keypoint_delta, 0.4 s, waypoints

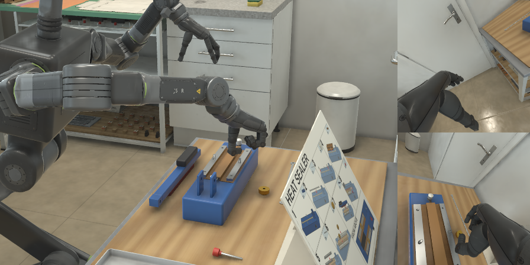R 116 638 1383, 5 100 4, 89 -6 45, 16, tips 17 25 106, 17 69 107, 6 43 74, -10 40 66, -21 39 59. L -8 559 1964, 0 100 0, -98 0 17, 96, tips 15 12 123, 21 -106 124, 4 -106 125, -13 -107 122, -28 -104 102. Base. Camera 753, 0 39 92, 100 1 0

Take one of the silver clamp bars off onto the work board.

R456491523518500508514497481t501504500i500495501m500500501r499500500l500500499 L500500500 B500500500
